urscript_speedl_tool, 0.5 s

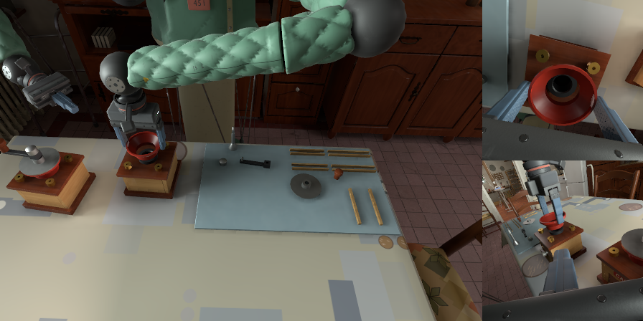R -458 531 650, 82 22 -53, -54 0 -84, 0. L -242 556 544, -1 100 0, -100 -1 6, 91. Base. Camera 716, 2 75 66, 100 -3 0

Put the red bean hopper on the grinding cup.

speedl(in_tool([0.000, 0.000, 0.000, 0.00, 0.00, 0.00]), a=5) # right
rq_move(255) # right
speedl(in_tool([-0.001, -0.001, 0.023, 0.00, 0.00, 0.00]), a=5) # left
rq_move(72) # left
set_base([0.000, 0.000, 0.000])
